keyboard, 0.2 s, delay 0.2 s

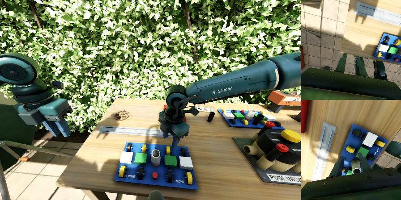R 81 362 263, 0 100 0, 52 0 -85, 44. L -296 268 225, 0 100 -1, 100 0 -8, 26. Base. Camera 461, 0 53 85, 100 0 0

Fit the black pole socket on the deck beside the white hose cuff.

R> d38 f1 w27 q1
